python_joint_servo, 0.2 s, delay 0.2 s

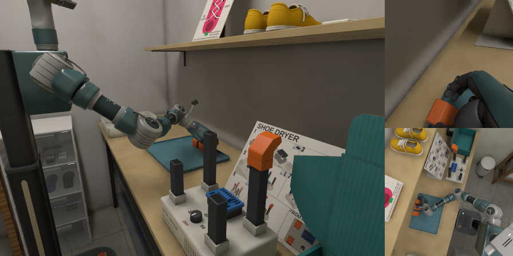R joints 49 20 -62 77 1 -83 149, 701 -101 91, 67 21 -71, 16 -98 -13, 45, tips 16 19 124, 23 78 125, 6 79 125, -10 40 65, -22 39 59. Torso joints 752. Base. Camera 93 -1032 497, 45 84 -30, 88 -48 -1
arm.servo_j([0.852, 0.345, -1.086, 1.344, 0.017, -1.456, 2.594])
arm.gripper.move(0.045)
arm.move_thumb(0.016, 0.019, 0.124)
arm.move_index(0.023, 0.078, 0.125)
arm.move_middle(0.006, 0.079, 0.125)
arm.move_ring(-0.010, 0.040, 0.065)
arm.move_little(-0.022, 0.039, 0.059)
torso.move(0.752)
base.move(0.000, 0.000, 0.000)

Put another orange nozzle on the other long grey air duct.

arm.servo_j([0.815, 0.323, -1.093, 1.270, -0.023, -1.386, 2.624])
arm.gripper.move(0.051)
arm.move_thumb(0.015, 0.014, 0.124)
arm.move_index(0.023, 0.080, 0.125)
arm.move_middle(0.006, 0.080, 0.125)
arm.move_ring(-0.010, 0.040, 0.066)
arm.move_little(-0.021, 0.039, 0.059)
